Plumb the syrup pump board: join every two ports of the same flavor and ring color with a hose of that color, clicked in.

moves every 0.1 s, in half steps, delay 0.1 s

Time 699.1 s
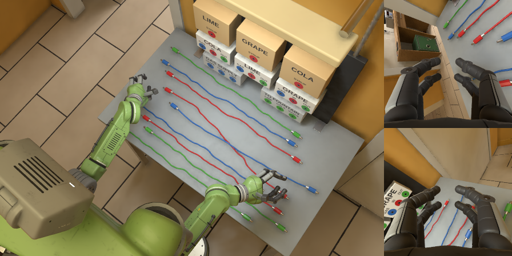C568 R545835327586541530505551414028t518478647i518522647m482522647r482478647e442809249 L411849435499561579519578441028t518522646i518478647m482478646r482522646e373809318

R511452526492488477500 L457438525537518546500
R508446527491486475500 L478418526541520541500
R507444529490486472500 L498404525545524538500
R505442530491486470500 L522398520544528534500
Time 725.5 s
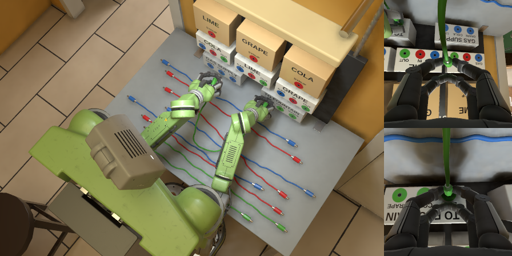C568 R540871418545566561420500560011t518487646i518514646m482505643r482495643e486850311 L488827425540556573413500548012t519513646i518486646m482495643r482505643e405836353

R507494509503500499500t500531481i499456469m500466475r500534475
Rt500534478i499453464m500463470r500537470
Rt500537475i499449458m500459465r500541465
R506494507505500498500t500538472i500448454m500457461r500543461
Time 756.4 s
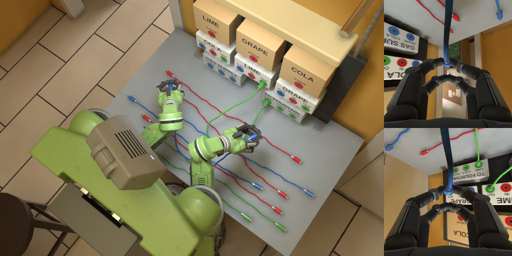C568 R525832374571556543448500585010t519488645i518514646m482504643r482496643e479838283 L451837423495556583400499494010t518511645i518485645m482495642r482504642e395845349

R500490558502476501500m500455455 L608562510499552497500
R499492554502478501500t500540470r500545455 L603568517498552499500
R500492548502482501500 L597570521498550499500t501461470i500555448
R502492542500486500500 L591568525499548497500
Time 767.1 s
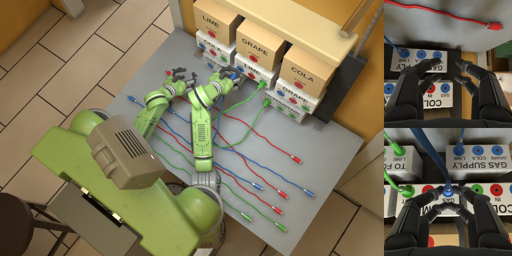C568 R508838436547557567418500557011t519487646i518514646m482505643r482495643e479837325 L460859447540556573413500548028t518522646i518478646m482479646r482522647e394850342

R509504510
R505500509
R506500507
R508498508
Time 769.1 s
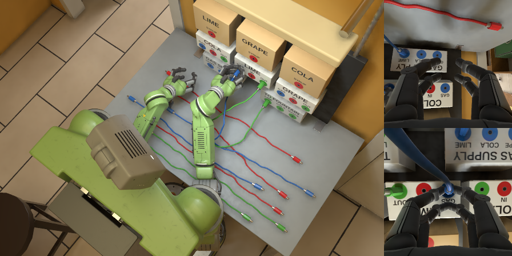C568 R511839440554531578417500556010t518489644i518515646m482504643r482496643e479846318 L460859447540556573413500548028t518522646i518478646m482479646r482522647e394850342

R504498500
R506496502
Rt501539471m500455455
hold
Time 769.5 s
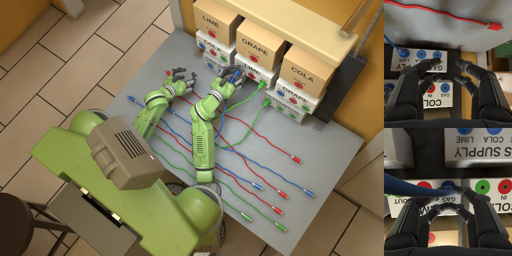C568 R511839440554526580417500556010t518489644i518515646m482504643r482496643e479847317 L460859447540556573413500548028t518522646i518478646m482479646r482522647e394850342

hold
R513496510503498499500
R522498516i500444447
R523496518503498497500
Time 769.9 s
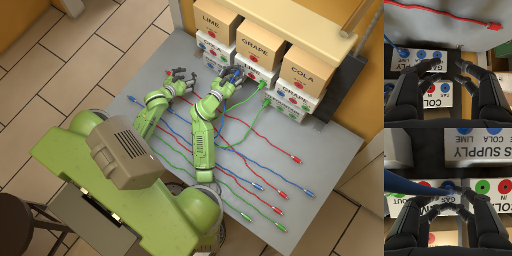C568 R512839441553526581416500555010t519489644i518515646m482504643r482496643e479847318 L460859447540556573413500548028t518522646i518478646m482479646r482522647e394850342

R521496517503498497500t499539470i500444449
R521496517
hold
R514496512
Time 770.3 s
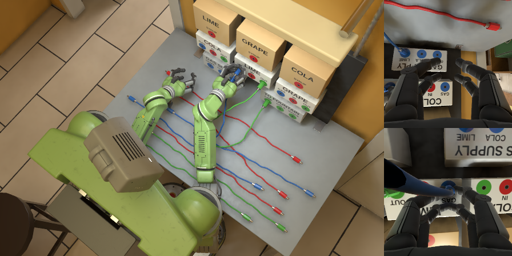C568 R513839442552525582415500553010t519490643i518516646m482504642r482496642e479847318 L459858446540555573413500548028t518522646i518478646m482479646r482522647e394850342

R508498506503504499500
R508498506
R508498506
hold
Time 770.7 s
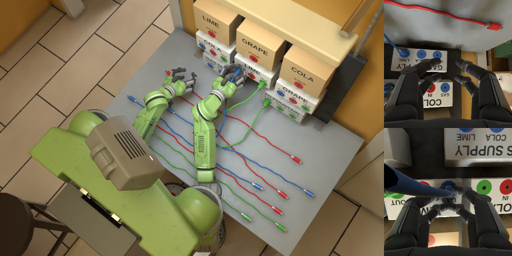C568 R513839441553525581416500554010t519490643i518516646m482504642r482496642e479847317 L460859447540556573413500548028t518522646i518478646m482479646r482522647e394850342

hold
R504498502
R499498497503504499500
R497498497
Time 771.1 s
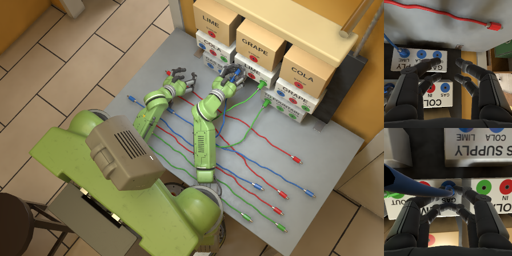C568 R512839441553525581417500555010t519490644i518516646m482504642r482496642e479847317 L460859447540556573413500548028t518522646i518478646m482479646r482522647e394850342

hold
Rt500536475i500446456m500458462r500542462
Rt500532479i500450463m500462469r500538469
R499498497500502500500t500527484i500456472m500468477r500532477
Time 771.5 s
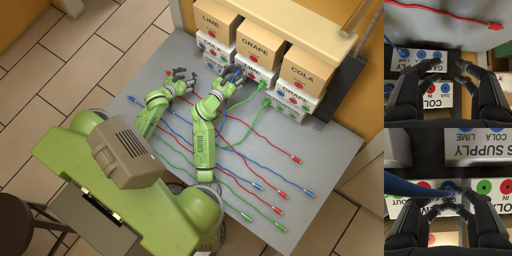C568 R512839441554524581417500556010t519489644i518515646m482504643r482496642e479848317 L460859447540556573413500548028t518522646i518478646m482479646r482522647e394850342

R499498497t500522488i500463479m500474484r500525484
Rt500520490i500467483m500478487r500522487
Rt500516493i500474489m500483491r500517491
R501498498t500506498i500491497m500493497r500507497
R503498499t500500499i500500499m500500499r500501500
Rt500499499i500501499m500500499r500500499
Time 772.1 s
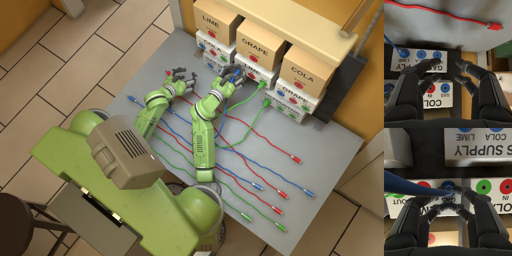C568 R512839441555524580417500556013t519488645i518516647m482506644r482494644e479847318 L460859447540556573413500548028t518522646i518478646m482479646r482522647e394850342

R501496498t500499499i500501499m500501499r500499499
R489482485t500498500i500501500m500501500r500498500 L495494496500496500500
R477466467t500494501i500504501m500507501r500493501 L490488494500490500500
R464458442t500493501i500505500m500511502r500489502 L487484490500482500500
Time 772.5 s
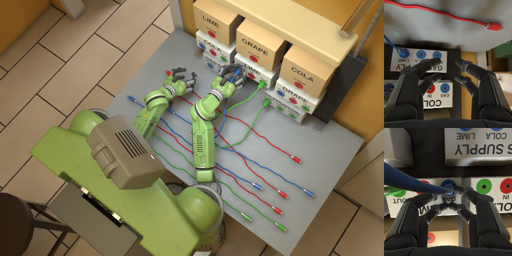C568 R511837440555524580417500556017t519485645i518519646m482508644r482492644e478847316 L459858447539556573412500547028t518522646i518478646m482479646r482522647e393849341

R464458420497502501500t500495501i500503500m500511502r500489502 L487484490500476500500
R487464401493512506500t500497501m500508502r500491502 L489484491500470500500
R519472393487524510500m500505501 L489480489500468500500
R546484394483534515500m500503501 L490464478497476501500
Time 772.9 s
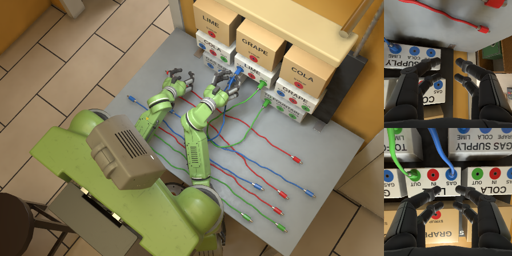C568 R506830425557527578419500559027t519479646i518522646m482519646r482481646e477847307 L456856446527556578405500532028t518522646i518478646m482479646r482522647e393849343

R562492398482540518500 L488450467493486501500
R573498403480544522500r500499500 L499448465490492502500
R578502407482544523500 L515454469490492502500
R579508414484542522500 L522466479492486503500
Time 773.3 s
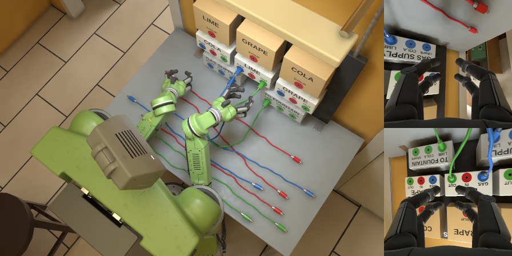C568 R520828400571546554440499580028t519479646i518522646m482521647r482479646e479842303 L455846439516560578402500519028t518522646i518478646m482479646r482522647e395845347

R577508419486538522500 L518474488493480501500
R569508427490534520500 L518478494494480500500
R559508436491528516500 L516480494496484500500
R548506448494518510500 L516480494497490501500
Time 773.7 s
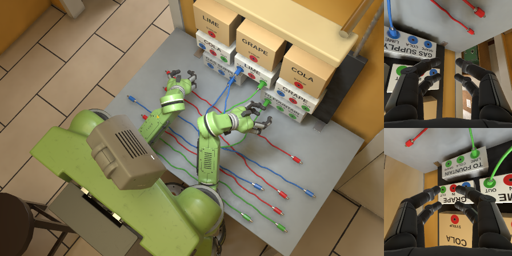C568 R536831384574560531462499593028t519478646i518522646m482522647r482478646e481839304 L459841437505564577400500506028t518522646i518478646m482479646r482522647e403841353

R537504459497510507500 L514480493
R526504468498506504500 L510484496
R518502477 L508490497
R507498488
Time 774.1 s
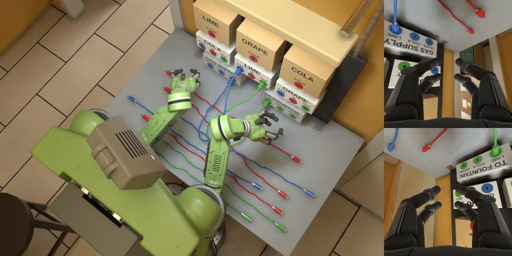C568 R543832376573564524469500595028t519478646i518522646m482522647r482478646e482839302 L462837436502564576400500503028t518522646i518478646m482479646r482522647e406840355

hold
L498498499
hold
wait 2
B496500500
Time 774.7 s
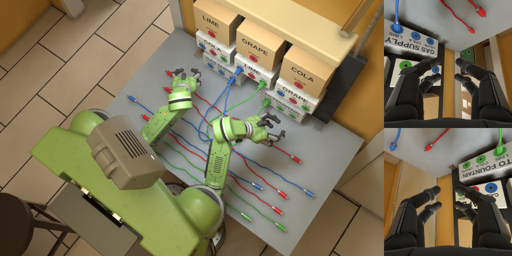C568 R544832375573564524469500595028t519479646i518522646m482522647r482478646e482839301 L462837436503564576400500503028t518522646i518478646m482479646r482522647e406840355

B483501500
R497498497 B468501500
B457502499
B456502499
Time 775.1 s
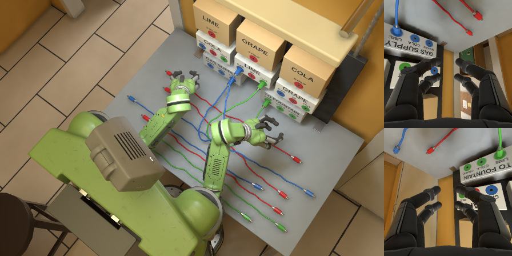C568 R539833369572565523469500595028t519479646i518522646m482522647r482478646e474839292 L457837431502565576400500503028t518522646i518478646m482479646r482522647e399840346

B464502499
B481501500
hold
hold
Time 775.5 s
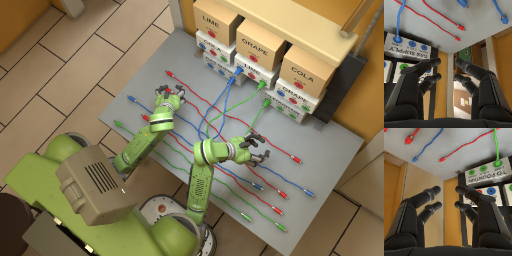C568 R529830356573564524469499595028t519478646i518522646m482522647r482478646e468839285 L447835418503564577400501504028t518522646i518478646m482479646r482522647e393840338

hold
hold
L492492488
hold
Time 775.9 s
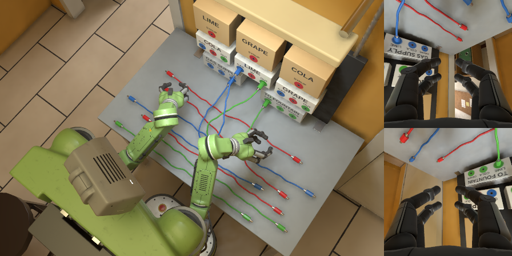C568 R531832360573565524469500595028t519479646i518522646m482522647r482478646e469839285 L450837421503565576400500504028t518522646i518478646m482479646r482522647e393840339

hold
hold
hold
hold
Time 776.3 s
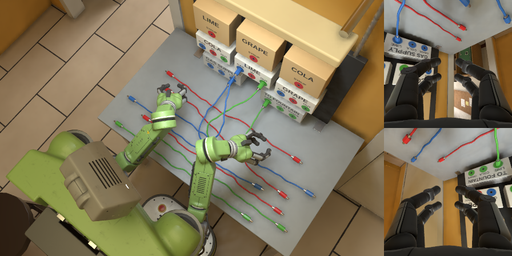C568 R531832359573564524469500595028t519479646i518522646m482522647r482478646e468839285 L449837420503564576400500504028t518522646i518478646m482479646r482522647e393840339

hold
hold
hold
hold
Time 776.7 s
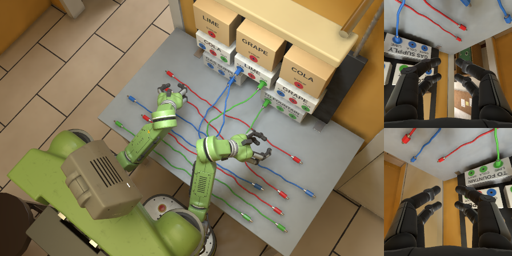C568 R531832359573564524469500595028t519479646i518522646m482522647r482478646e468839285 L449837420503564576400500504028t518522646i518478646m482479646r482522647e393840339

hold
R519510501500504500500 L494508519500496500500
R539522505499512502500e512508522 L489518541498488499500
R555532508499526502500e521504539 L485526561498474499500
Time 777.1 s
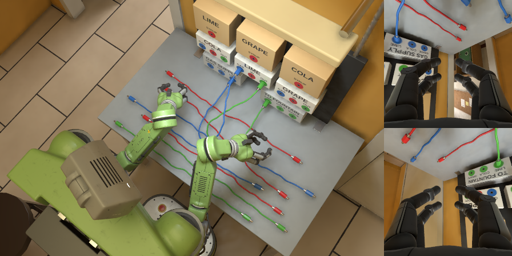C568 R532833359573564523470500595028t519479646i518522646m482522647r482478646e469839286 L449837422502565576400500503028t518522646i518478646m482479646r482522647e394840339

R563538511500538504500e524498556 L485532572496462500500
R569544511500548504500 L483538582496454500500
R573548511500552504500 L482544586496448498500
R572552510500554504500 L479548587494446498500
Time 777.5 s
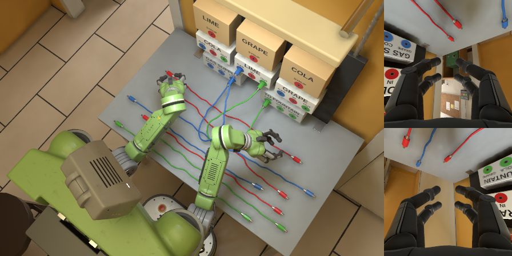C568 R547843361574567500500500600028t519479646i518522646m482522647r482478646e476837301 L444846439480567571404500473028t518522646i518478646m482479646r482522647e406837351

R568554509502552505500 L479550582495446496500
R562556508502548505500 L481550577497450497500
R554554505502546505500 L482546570497454497500
R544550503503540503500 L484540560497460497500
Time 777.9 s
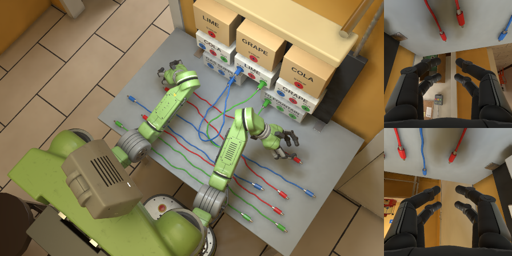C568 R562855363566570473537501593028t519479646i518522646m482522647r482478646e487832315 L440857456456570556421499439028t518522646i518478646m482479646r482522647e417831368

R536546502504534502500 L486536550499466497500
R528540501504524502500 L488534540499476497500
R522536500502514501500 L490530530501486498500
R513528499502506501500 L494524519501494498500
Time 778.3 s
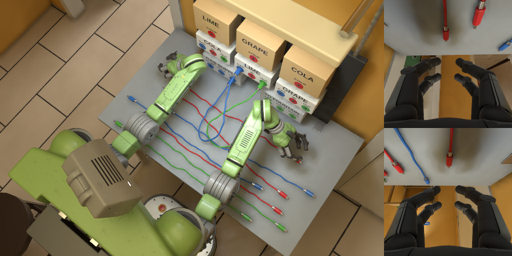C568 R569864363557572460557500582028t519479646i518522646m482522647r482478646e494828322 L437865466446572544437499423028t518522646i518478646m482479646r482522647e422826379

R507520499 L496516509
L498508504
R498502499
R498500499
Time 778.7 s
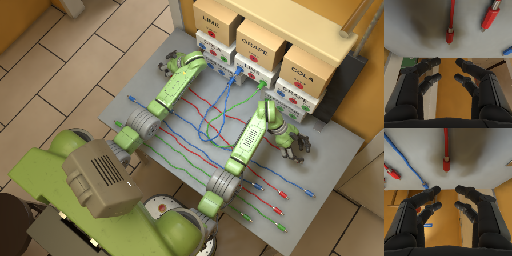C568 R571868363556572460558500581028t519479646i518522646m482522647r482478646e495828323 L436868469445572543438500422028t518522646i518478646m482479646r482522647e423826381

hold
hold
hold
R497512497495500496500m500499500 L500512496505502504500t500499500i500501500m500501500r500499500
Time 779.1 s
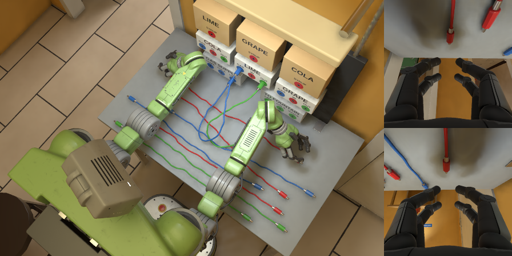C568 R571868363556572460558500581028t519478646i518522646m482522647r482478646e495829323 L436868469446572543438500422028t518522646i518478646m482479646r482522647e423826381

R495526496493502491500t500510497i500486496m500485495r500514496 L500528494507502509500t500489497i500515495m500515495r500484495
R493538497491504485500t500502500i500498500m500498500r500502500 L500540494510502513500t500498500i500501500m500501500r500498500
R493542497489504485500t500507498i500490497m500489497r500511497 L500542496514504514500t500491497i500513496m500512496r500487496
R493544497487504484500t500497502i500504502m500505502r500496502 L500544494514504514500t500503501i500495502m500495502r500506502
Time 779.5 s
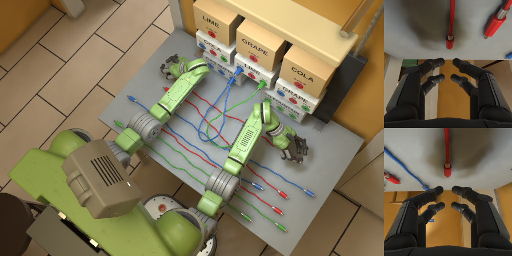C568 R570876363561564454560500580016t519484645i518516645m482514645r482485645e493832324 L436876468440564549436500423015t518516645i518485645m482485644r482514645e424831378

R494538498489504485500 L500538494512504514500t500503501m500496502r500505502
R496534498493502491500r500494502 L500532496509502510500t500505502i500493503m500493503
R498530499497500497500 L500530496
R498522499499500497500 L502522496
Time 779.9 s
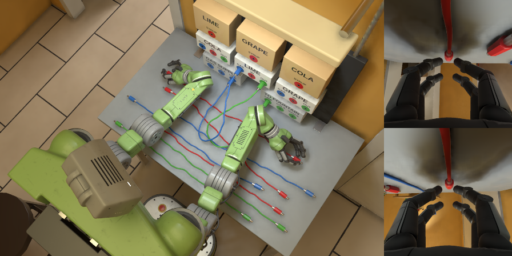C568 R569883363565556449562500579021t519481647i518519646m482518646r482482646e493833327 L437883468437556553435500424022t518519646i518481647m482482646r482519647e425834377

R497516497 L499514497
R499506497 L499506497
hold
hold
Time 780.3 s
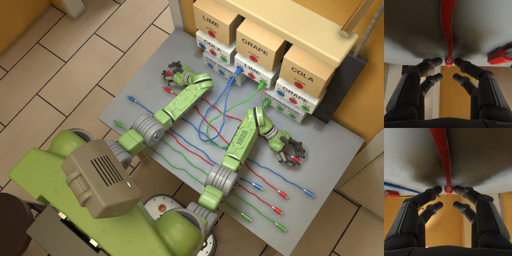C568 R569885363565555449562500579022t518481647i518519647m482518646r482481647e493833328 L437885468437556554435500424022t518519646i518481647m482481647r482519647e425834378

Rt500503500i500497500m500498500r500503500 Lt500498500i500503500m500503500r500497500
Rt500505500i500495500m500496500r500505500 Lt500495500i500505500m500505500r500495500
Rt500506500 Li500505500m500505500r500495500
Rt500505500i500495500m500496500r500505500 Lt500495500i500506500m500505500r500495500
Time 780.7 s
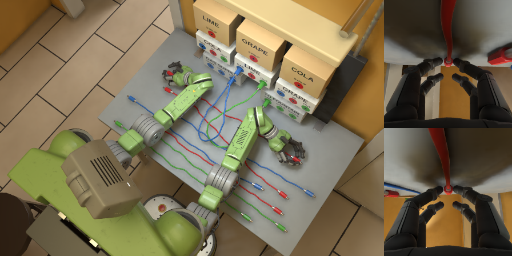C568 R569885363566556449562500579016t518485647i518517647m482515646r482485647e493833328 L437885468437556554435500424017t518515647i518483647m482485647r482515647e426834378

Rt500508497i500489496m500490496r500510496 Lt500493497i500513495m500511495r500488495
Rt500524487i500466481m500468482r500532482 Lt500476486i500537478m500534479r500466479
Rt500535476i500451463m500456466r500544465 Lt500464475i500551459m500545462r500454461
Rt500531480i500455468m500466475r500534474 Lt500466477i500548463m500538469r500462469
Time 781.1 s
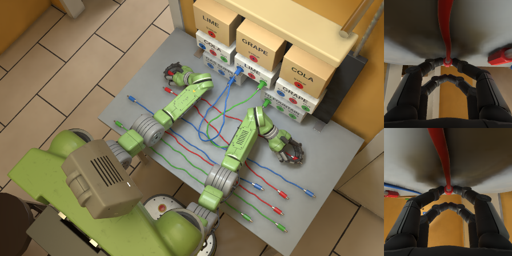C568 R569885363566556449562500579011t518488646i518516646m482505642r482495643e493833328 L437885468437556554435500424011t518512645i518485646m482495642r482505642e425834377

R497502497t500529482i500456471m500468477r500532477 Lt500466478i500549462m500538469r500462469
Rt500528483i500457472m500469479r500531478 Lt500466477i500550460m500539468r500461467
hold
R497498497 L495498496
R492482488t501527484i500457473m500470479r500531479 L490480487
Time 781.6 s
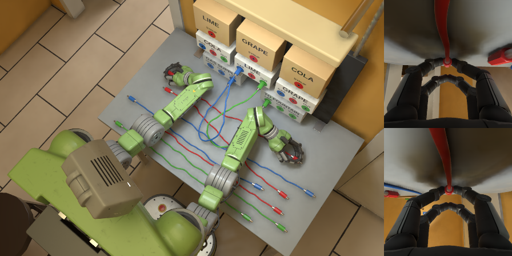C568 R569885363566555449562500579011t518489645i518516646m482505642r482495642e493833328 L437885468437556554435500424011t518511645i518485646m482495642r482504642e425834378

R481460477t501525486i500460476m500472482r500528482 L480458474t500468479i500548463m500537471r500463470
R466444458t500519491i500468483m500480489r500520489 L466444451502502501500t500473484i500542472m500531479r500469478
R449444440t500517492i500469485m500482491r500518490 L450444427502506501500t500479489i500535480m500524486r500476485
R439454427500496500500t500520490i500466482m500479488r500522487 L439454412500512500500r500476486
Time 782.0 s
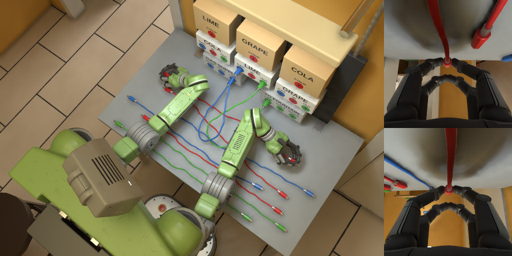C568 R563876355566556449561500579011t518488646i518516646m482505643r482495643e487837317 L431876458439556555433500426011t518512645i518485646m482495642r482504642e416839366

R434464420500492500500t500524487i500463478m500475484r500526484 L434464408499518502500t500473485i500542473m500531479r500469479
R431472417498484499500t500526486i500461476m500473482r500527482 L435472406501524503500t500470482i500545468m500535474r500466474
R429476416498476499500t500525486i500462477m500474483r500526483 L436476404501526503500t500467479i500548464m500537470r500463470
R428472418498468499500t500535476i500450461m500461468r500539468 L437470402499528502500t500461471i500554451m500543459r500456458
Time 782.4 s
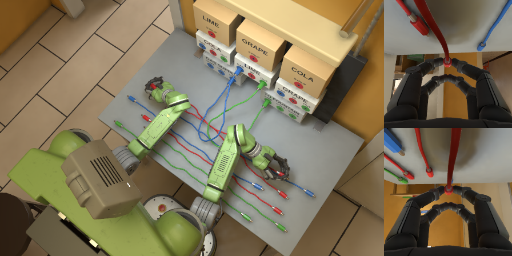C568 R549869339571556459551499586011t518488646i518515646m482505643r482495643e474843294 L418869439449556565421501438011t518512645i518485646m482495642r482505643e396844343

R426460422498460499500t500538473i500447455m500458463r500542463 L441458402499530502500t500461470i500555449m500544457r500455456e393496397
R431442437498456499500t500539471i500446453m500458461r500542461e449494366 L456438412500530500500t501460469i500555448m500545456r500455455e405494415
R439422459498456499500t500538472m500458462 L478414428502530501500t501461470
R456410490498456499500 L509398452501530503500
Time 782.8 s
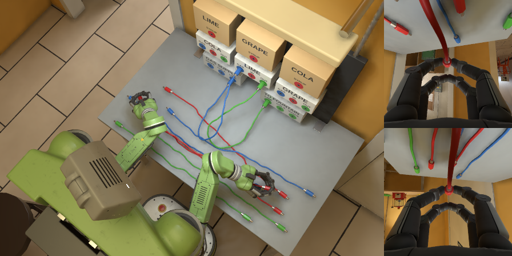C568 R534857326581556483522499598010t518489645i518515646m482505642r482496642e463842266 L409856420466556575409501458010t519511644i518485646m482496642r482504642e375842325

R474410520497458501500 L539394475499532502500t499461471r500455456
R491420542497462501500t500538471i500445451m500457460r500543459 L566402488499532502500
R504432558498464499500t500537474i500447455m500459464r500541463 L585414494500532500500
R512448570501464498500t500532479i500451463m500464471r500536471 L597428495500532500500
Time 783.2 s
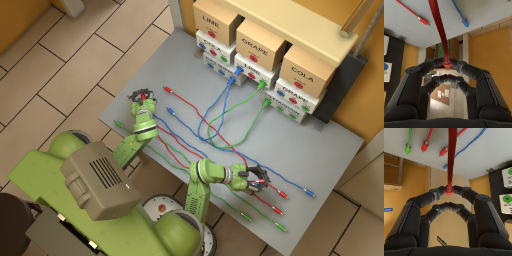C568 R531840334582556506492500600010t518489645i518515646m482505642r482496642e463839264 L422835417484556581402500480010t518511644i518485646m482496642r482504642e377838328

R518464577500462500500t500527485i500457472m500470480r500530479 L606438496500532500500
R523474581500462500500t500525486i500459475m500472482r500528481 L610446496500532500500
R526484582500462500500t500529482i500454468m500467476r500533475 L612450497500532500500
R528488583503464499500t500533478i500451463m500463470r500537470 L614452498500532500500
